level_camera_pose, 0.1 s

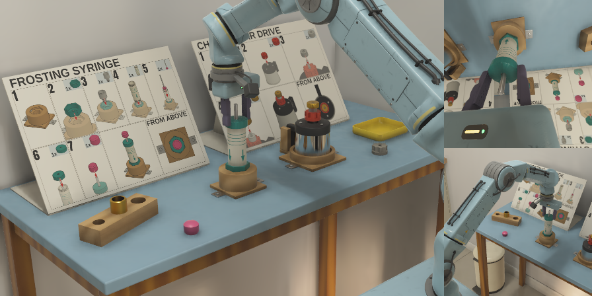R -2 480 1481, 0 100 1, -73 0 -69, 47. Base. Camera 644, -1 34 94, 100 3 0
R500620620500600501427500431047 B500500500

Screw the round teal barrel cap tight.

R498621622500600500404499471037
